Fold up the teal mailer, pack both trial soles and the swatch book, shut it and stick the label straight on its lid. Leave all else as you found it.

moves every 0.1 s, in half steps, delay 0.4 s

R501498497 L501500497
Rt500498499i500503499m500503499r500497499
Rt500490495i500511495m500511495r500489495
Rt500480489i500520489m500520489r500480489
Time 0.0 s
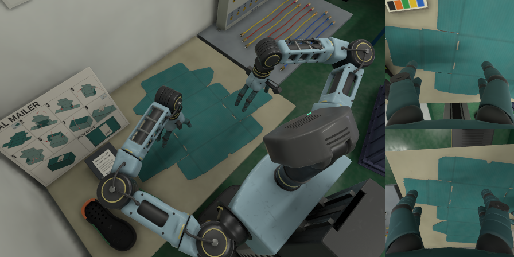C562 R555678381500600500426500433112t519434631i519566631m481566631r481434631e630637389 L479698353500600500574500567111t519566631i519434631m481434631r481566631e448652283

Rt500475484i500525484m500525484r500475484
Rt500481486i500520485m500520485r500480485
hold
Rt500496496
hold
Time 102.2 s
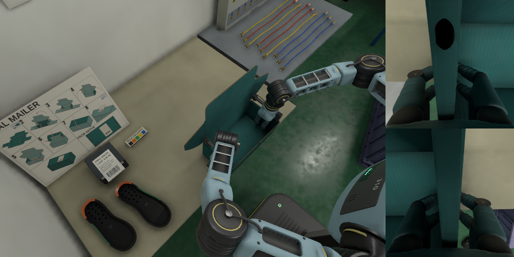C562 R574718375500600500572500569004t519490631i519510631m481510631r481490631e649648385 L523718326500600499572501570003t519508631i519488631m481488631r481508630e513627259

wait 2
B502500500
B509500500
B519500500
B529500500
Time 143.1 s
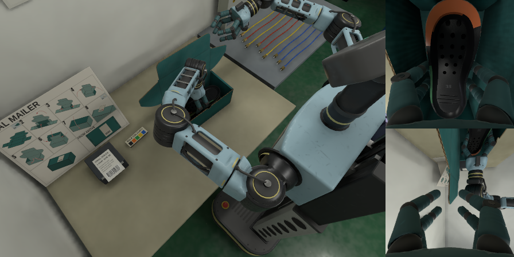C562 R522650438418535455549502413032t519476631i519524631m481524631r481476631e636641429 L499710394500600499435501576063t519540630i519460631m481458631r481537631e483632322

hold
hold
Lt499489500i500517498m500517499r500484498
Lt500496500i500506500m500506500r500494500
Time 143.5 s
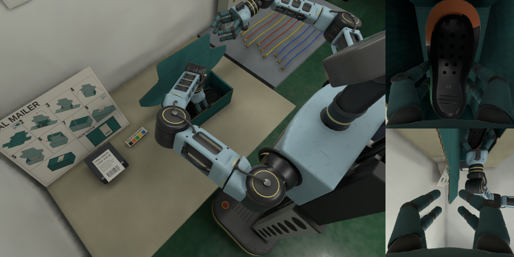C562 R523650438418535455549502413032t519476631i519524631m481524631r481476631e636641429 L499715394500600500435500576063t519540631i519460631m481458631r481537631e484635323

Lt500501500i500499500m500499500r500501500
Lt500503500i500497500m500497500r500503500
Lt500505500i500496500m500496500r500505500
Lt500511500i500490500m500490500r500514500
Li500489499m500489499r500515499
Lt500505500i500493500m500494500r500509500
Li500498500m500501500r500502500
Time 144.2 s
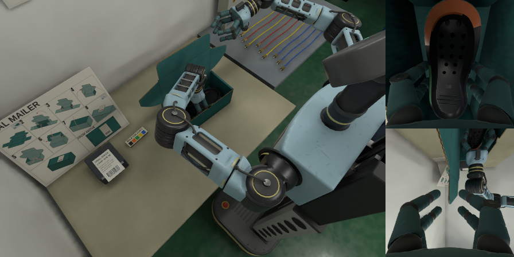C562 R523650438418535455549502413032t519476631i519524631m481524631r481476631e636641429 L499715394500600500435500576069t519543631i519457631m481455631r481540631e484635322

hold
hold
hold
L501486497
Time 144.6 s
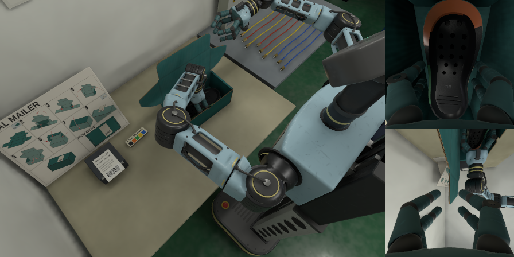C562 R523650438418535455549502413032t519476631i519524631m481524631r481476631e636641429 L499715394500600500435500576087t519552631i519448631m481448631r481552631e484635323

L501472497
L501450497
L502434496
L501424494
L503422493
L503434493
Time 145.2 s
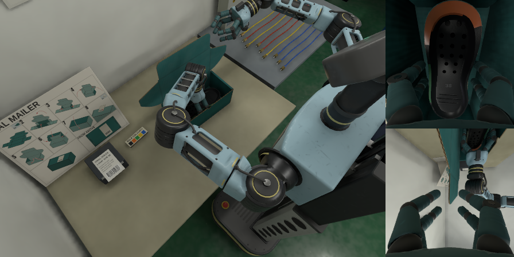C562 R523650438418535455549502413032t519476631i519524631m481524631r481476631e636641429 L499712394500600500435500576087t519552631i519448631m481449631r481551631e483633322

L501450494
L501470497
hold
L501494497
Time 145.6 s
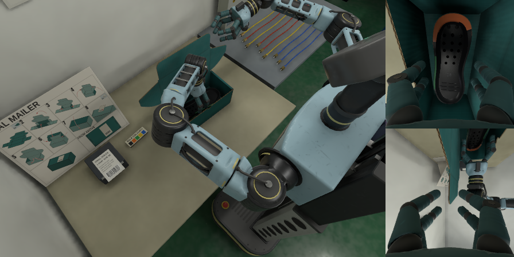C562 R523650438418535455549502413032t519476631i519524631m481524631r481476631e636641429 L500700393500600500435500576087t519552631i519448631m481449631r481551631e482627320

hold
hold
hold
L489492483t500487500i500511500m500511500r500488500
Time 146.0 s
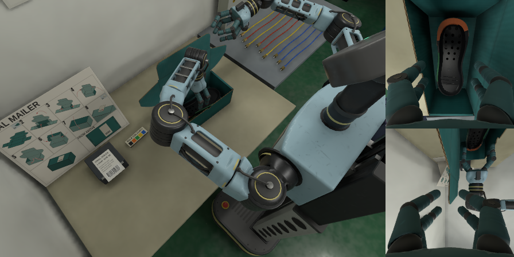C562 R523650438418535455549502413032t519476631i519524631m481524631r481476631e636641429 L500695393500600500435500576087t519552631i519448631m481449631r481551631e482625320

L474482467
L451472438t500488500i500511500m500511500r500489500
L431466418i500504500m500504500r500496500
L415472400i500504500m500504500r500496500e456480400
L404480393500498500500t500498500i500502500m500502500r500498500
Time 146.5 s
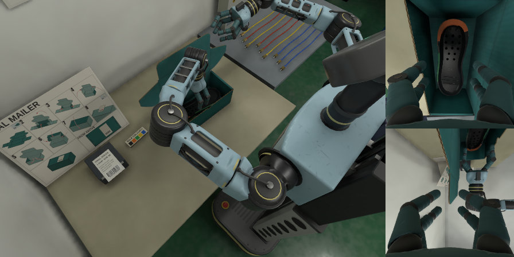C562 R523650438418535455549502413032t519476631i519524631m481524631r481476631e636641429 L498694391500600500435500576071t519543631i519455632m481455631r481544631e481625318

L400492391498494501500t500493499i500510499m500510499r500490499
L395498391497492499500t500497500i500503500m500503500r500496500
L394502390497492499500t500501500m500501500r500499500
L394504390497492499500i500498500r500503500
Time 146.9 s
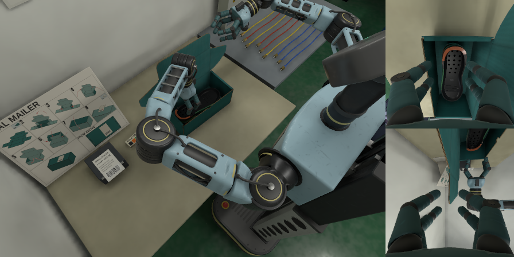C562 R523650438418535455549502413032t519476631i519524631m481524631r481476631e636641429 L486689377500600501435499576061t519537631i519460631m481461631r481539631e474621302

L392504391498490501500
L390508402498490501500
L386520440498490501500e500512467
L383536484498492501500e498512523
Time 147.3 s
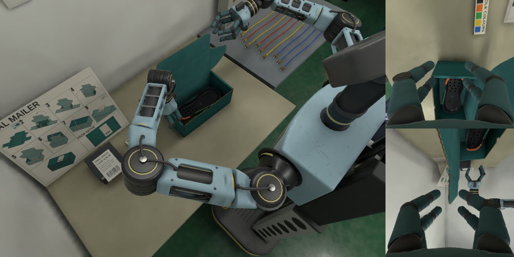C562 R523650438418535455549502413032t519476631i519524631m481524631r481476631e636641429 L471689362500600500432500573054t519535631i519464631m481464631r481535631e470622288

L394546534498492501500
L410550567499492503500
L433544573501492502500
L454534562
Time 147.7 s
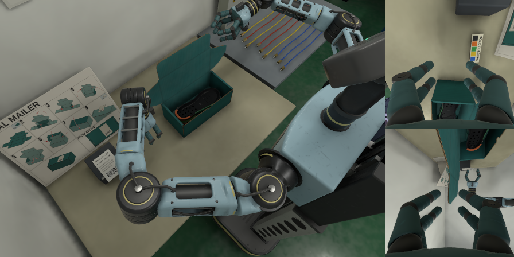C562 R522649438418535455549502413032t519476631i519524631m481524631r481476631e636641429 L452691348500600500428500570057t519537631i519463631m481464631r481537631e470625273

L477520538
hold
L499502506
hold
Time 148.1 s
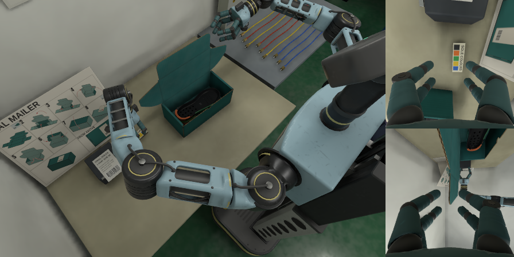C562 R522650438418535455549501413032t519476631i519524631m481524631r481476631e636641429 L437699357501600499425501566057t519537631i519463631m481463631r481537631e469628287

hold
hold
L502500499
hold
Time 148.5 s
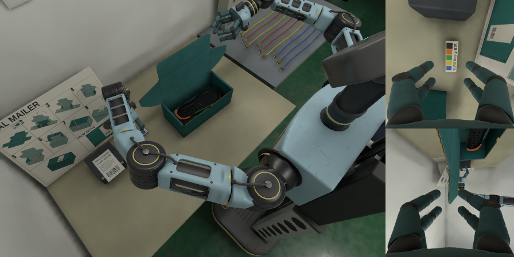C562 R522650438418535455549502413032t519476631i519524631m481524631r481476631e636641429 L435701361500600500425500566057t519537631i519463631m481463631r481537631e470630294

L502500499
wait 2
L502512499
L500528500
L499554498500504500500
L497572499500506500500
L497586499
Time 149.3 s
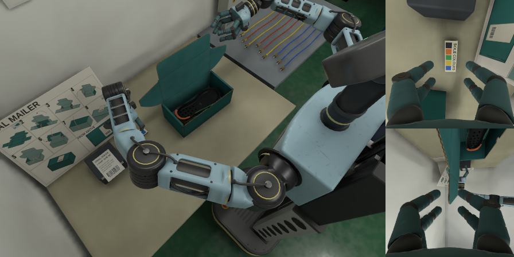C562 R522650438418535455549502413032t519476631i519524631m481524631r481476631e636641429 L435702361500600500425500566057t519537631i519463631m481463631r481537631e470631294

L500588500501504502500
L501576497
L501556497
L501532497
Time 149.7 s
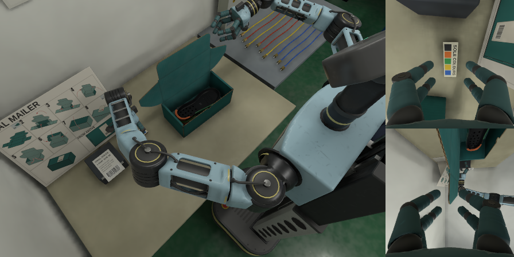C562 R522650438418535455549502413032t519476631i519524631m481524631r481476631e636641429 L434712361501600500426501568057t519537631i519463631m481463631r481537631e471636297

hold
hold
Lt500495500i500505500m500505500r500495500
hold
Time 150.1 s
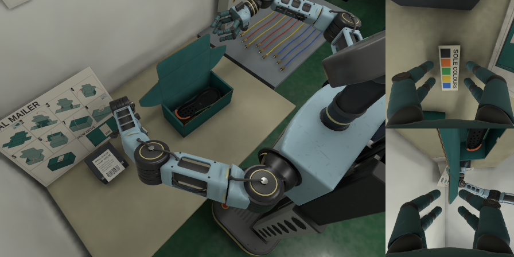C562 R522650438418535455549502413032t519476631i519524631m481524631r481476631e636641429 L434723361500600500427500568057t519537631i519463631m481463631r481537631e472641299

Lt500495500i500505500r500495500
Lt500495500i500505500m500505500r500495500
Lt500495500i500505500m500505500r500495500
Lt500495500i500505500m500505500r500495500
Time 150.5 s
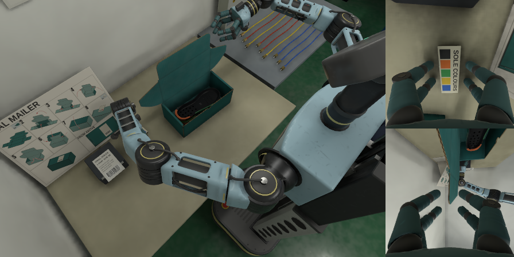C562 R522650438418535455549502413032t519476631i519524631m481524631r481476631e636641429 L434724361500600500427500568054t519535631i519465631m481465631r481535631e472642300

Lt500495500i500505500m500506500r500495500
Lt500495500i500505500m500506500r500495500
Lt500495500i500505500m500506500r500495500
Lt500501500i500501500m500501500r500498500
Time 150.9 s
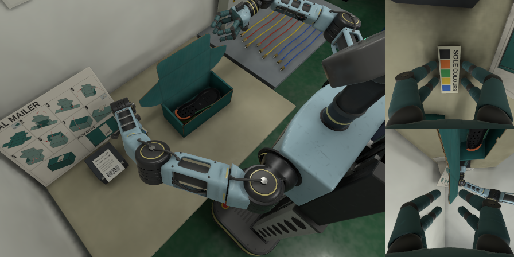C562 R522650438418535455549502413032t519476631i519524631m481524631r481476631e636641429 L434724361500600500427500568041t519528631i519471631m481471631r481529631e472642300

Lt500496499i500508498m500508498r500493498
Lt500491497i500516495m500516495r500485496
Lt500486496i500521493m500521492r500480493
Lm500520493
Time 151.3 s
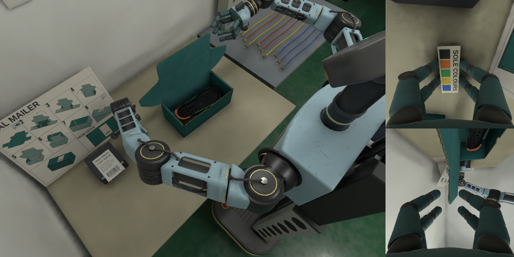C562 R522650438418535455549502413032t519476631i519524631m481524631r481476631e636641429 L434724361500600500427500568035t519525631i519473632m481475632r481526631e472642300

Li500519494
hold
L501492497
L501456497
L501420497
L503422498
hold
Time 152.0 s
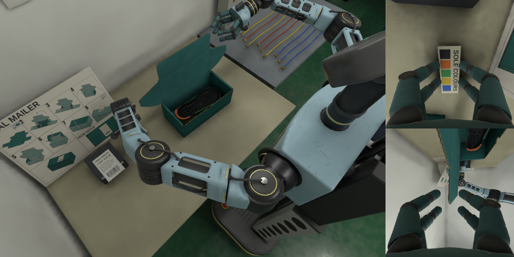C562 R522650438418535455549502413032t519476631i519524631m481524631r481476631e636641429 L434724361500600500427500568032t519524631i519475631m481476631r481525631e472642300

hold
hold
L499498498
hold
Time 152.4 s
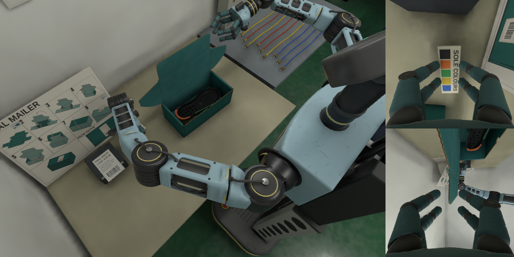C562 R522649438418535455549502413032t519476631i519524631m481524631r481476631e636641429 L434713361499600500427499568032t519524631i519475631m481476631r481525631e471636297

L503490493
L509476487500502500500
L517454478500504500500
L525430465500508500500
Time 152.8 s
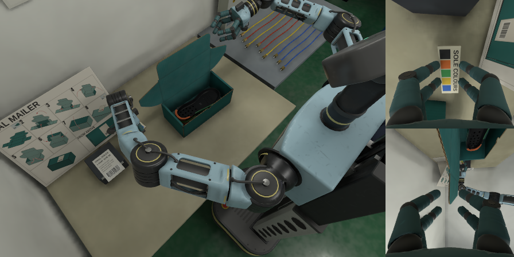C562 R522650438418535455549502413032t519476631i519524631m481524631r481476631e636641429 L434713361500600500427500568032t519524631i519475631m481476631r481525631e471636297

L540416455500510500500e491448434
L557412447499512498500e496450422
L576418444499512498500
L588428444499512498500
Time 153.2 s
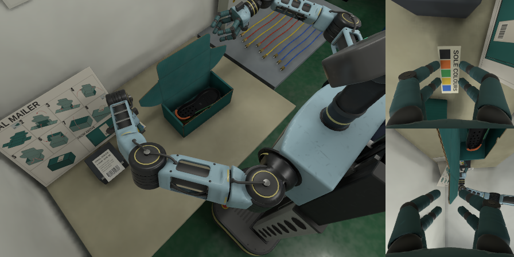C562 R522650438418535455549502413032t519476631i519524631m481524631r481476631e636641429 L435708359500600500428500569032t519524631i519475631m481476631r481525631e470633291

L595444470499510498500
L596464513
L594480554
L593488579
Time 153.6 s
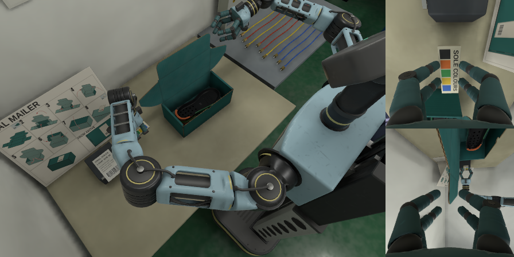C562 R522649438418535455549502413032t519476631i519524631m481524631r481476631e636641429 L445694351499600500432499574032t519524631i519475631m481476631r481525631e469625277

L592490588
L592490588e510484591
L591490587
L591492584
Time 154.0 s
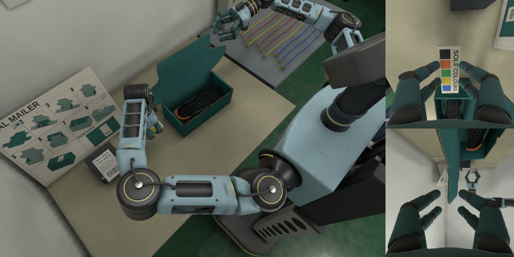C562 R522649438418535455549502413032t519476631i519524631m481524631r481476631e636641429 L458688352499600500435499576032t519524631i519475631m481476631r481525631e470623277

L590492585
L590492585
L590490585
L590490585
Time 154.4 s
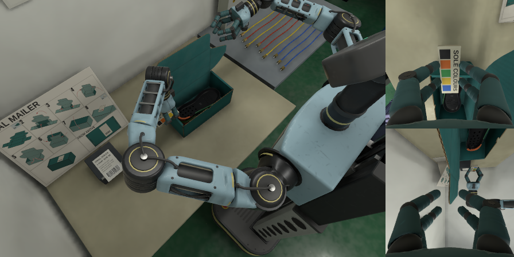C562 R522650438418535455549502413032t519476631i519524631m481524631r481476631e636641429 L475687369499600499435500576032t519524631i519475631m481476631r481525631e472620295

L590490585
L590492585
L582508576
L567536564
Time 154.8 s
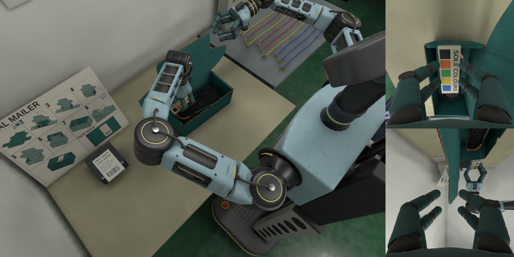C562 R522650438418535455549502413032t519476631i519524631m481524631r481476631e636641429 L489686383500600499435500576032t519524631i519475631m481476631r481525631e478620311

L546564542
L523582521
L508588505
L499590498
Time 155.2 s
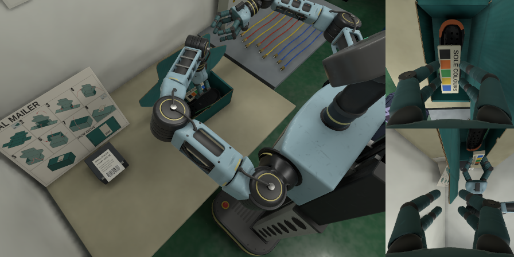C562 R523650438418535455549502413032t519476631i519524631m481524631r481476631e636641429 L504685398500600499435501576032t519524631i519475631m481476631r481525631e487622325

L500582496
L500564496
L500546496
L498530497
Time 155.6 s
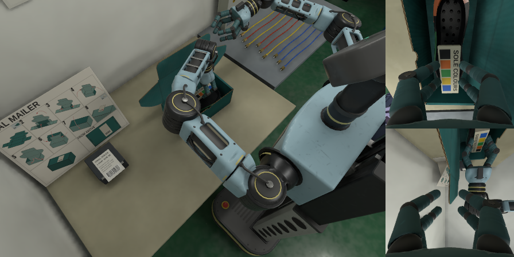C562 R523650438418535455549502413032t519476631i519524631m481524631r481476631e636641429 L508699402500600499435501576032t519524631i519475631m481476631r481525631e490629329

L498520497t500494498i500510497m500510497r500490497
L500510496t500501500i500501500m500501500r500501500
Lt500503500i500498500m500498500r500502500
Lt500504500i500496500m500496500r500504500
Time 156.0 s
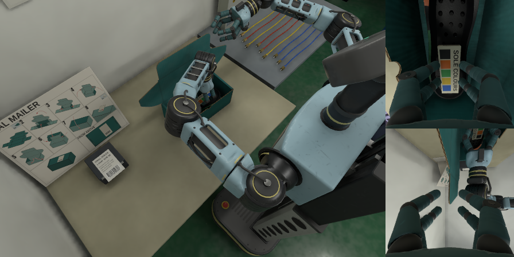C562 R523650438418535455549502413032t519476631i519524631m481524631r481476631e636641429 L508709402500600500435500576032t519524631i519475631m481476631r481525631e491634330

L499500498t500508500i500492500m500491500r500508500
Lt500511501i500490500m500491500
Lt499512501i500489500m500494500r500505500
Lt499514502i500487501
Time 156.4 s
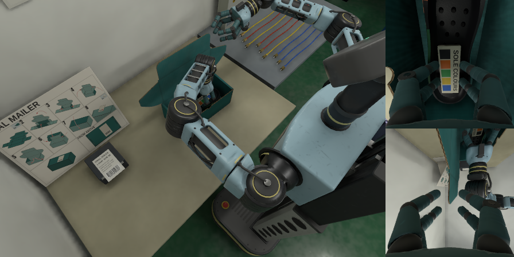C562 R523650438418535455549502413032t519476631i519524631m481524631r481476631e636641429 L508711402500600500435500576034t519525630i519474631m481474631r481527631e491635330

Lt499515502i500485501
Lt500517501i500483501m500496500
Lt500518501i500481501
Lt500519501i500479501m500495500
